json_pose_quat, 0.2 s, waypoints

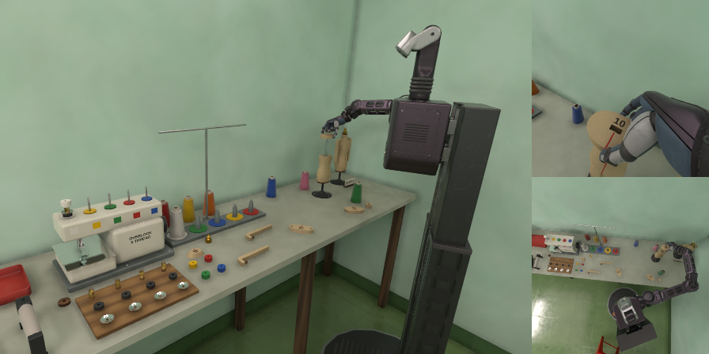R 420 -528 330, 18 46 -87, 94 -34 2, 38, tips 13 3 105, 13 70 105, 5 38 53, -8 36 47, -18 35 43. Base. Camera 107 1169 625, 34 -89 -30, -93 -37 5
{"arm": {"position": [0.420, -0.528, 0.330], "rotation": [0.140, -0.791, -0.556, -0.213], "gripper": 0.038, "thumb": [0.013, 0.003, 0.105], "index": [0.013, 0.070, 0.105], "middle": [0.005, 0.038, 0.053], "ring": [-0.008, 0.036, 0.047], "little": [-0.018, 0.035, 0.043]}, "base": [0.000, 0.000, 0.000]}

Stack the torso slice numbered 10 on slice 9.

{"arm": {"position": [0.420, -0.528, 0.304], "rotation": [0.141, -0.793, -0.552, -0.216], "gripper": 0.024, "thumb": [0.013, 0.020, 0.104], "index": [0.014, 0.055, 0.103], "ring": [-0.009, 0.035, 0.047]}}
